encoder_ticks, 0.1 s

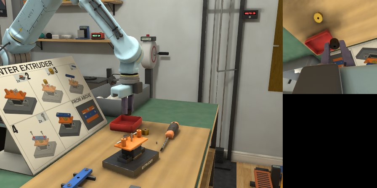R joints 14 42 16 102 -28 44 12, 579 -28 102, 0 0 -100, -22 -97 0, 23. Torso joints 577. Base. Camera 907 -843 361, -32 92 -23, 94 33 0
2207,2524,2226,3211,1728,2552,2189,23,577,0,0,2048

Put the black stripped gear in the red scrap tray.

2145,2519,2213,3266,1741,2493,2269,0,577,0,0,2048
